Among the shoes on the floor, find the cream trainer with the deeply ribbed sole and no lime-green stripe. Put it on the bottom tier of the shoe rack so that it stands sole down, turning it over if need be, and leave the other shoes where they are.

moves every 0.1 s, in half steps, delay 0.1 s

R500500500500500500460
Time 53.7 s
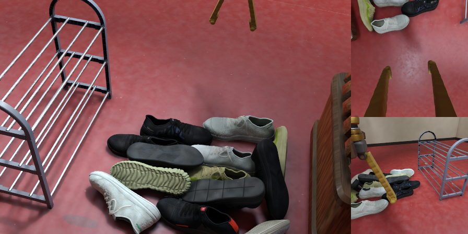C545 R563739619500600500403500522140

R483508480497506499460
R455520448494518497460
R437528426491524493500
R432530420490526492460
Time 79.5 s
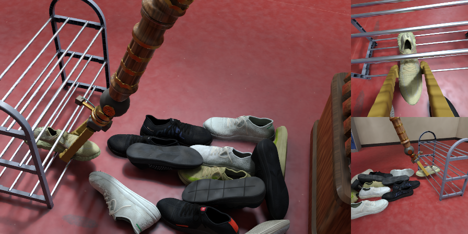C545 R411800503445583511519500598085

R484510505499500498500
hold
hold
hold
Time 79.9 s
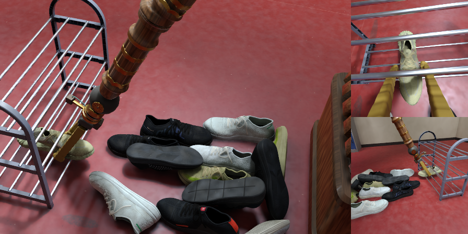C545 R407802505447584510518500598085

R499500498500500500535
hold
hold
hold
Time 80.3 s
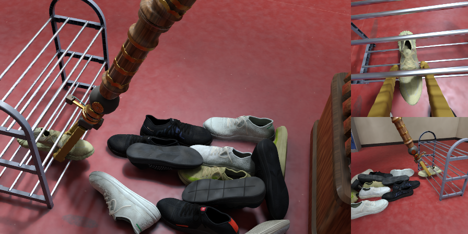C545 R407802505447585510518500598085

hold
hold
hold
hold
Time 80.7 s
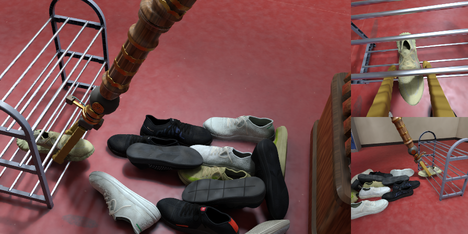C545 R407802504447584510518500598106

hold
hold
R504494500
R521466497
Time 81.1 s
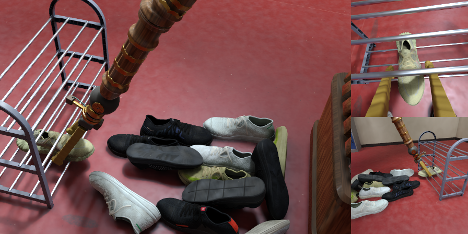C545 R407802504447584510518500598120

R540436493502500499500
R546420491
R550420491
R550420491
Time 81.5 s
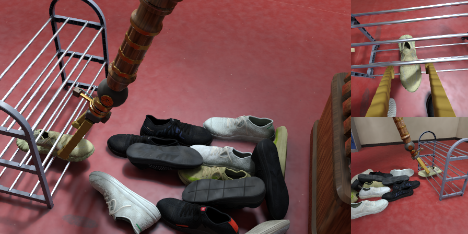C545 R415789503447584511518499598120

R550418491
R550420491
R546424491499500498500
R528452493
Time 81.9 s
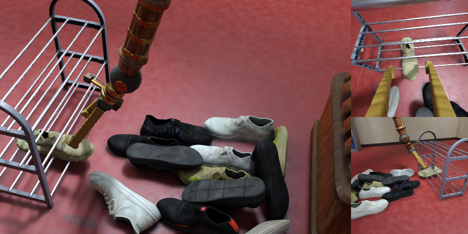C545 R425772501446584511518499598120

R511482498
hold
hold
R499498498
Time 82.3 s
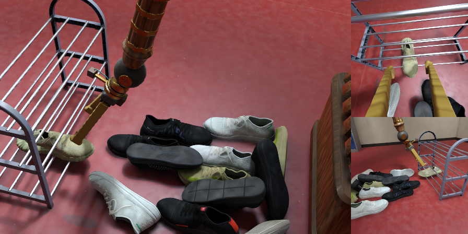C545 R428768500447584510518499598120

hold
hold
R499498498
hold
hold
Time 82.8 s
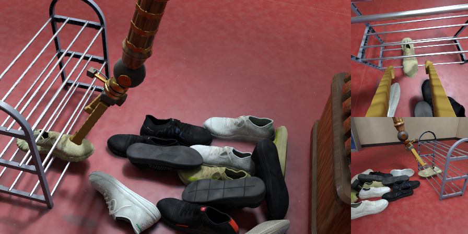C545 R428768500447584510518499598120

hold
hold
hold
hold
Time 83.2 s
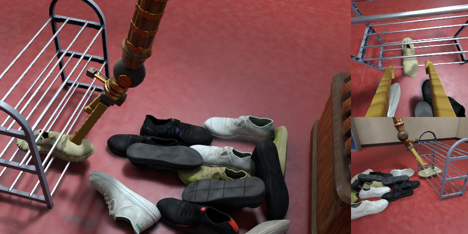C545 R428768500447584510518499598120

hold
hold
hold
hold
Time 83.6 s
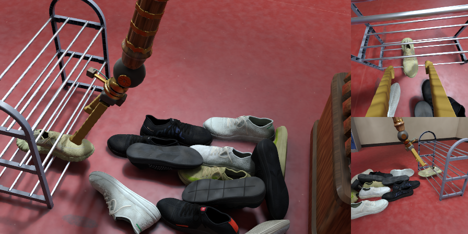C545 R428768500447584510518499598120

done
